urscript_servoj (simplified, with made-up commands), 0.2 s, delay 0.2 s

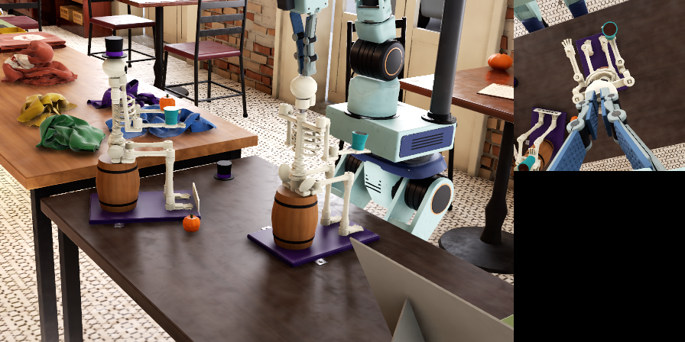R joints -7 15 19 83 -1 93 -153, 415 174 419, -19 -2 -98, 1 100 -2, 7. Torso joints 311. Base. Camera 1372 1299 741, -56 -75 -36, -81 58 4
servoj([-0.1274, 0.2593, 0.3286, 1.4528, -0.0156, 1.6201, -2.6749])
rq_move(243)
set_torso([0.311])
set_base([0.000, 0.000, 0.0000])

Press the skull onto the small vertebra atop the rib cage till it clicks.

servoj([-0.1262, 0.2606, 0.3289, 1.4813, -0.0169, 1.5903, -2.6750])
rq_move(255)
set_base([0.000, 0.000, -0.0001])
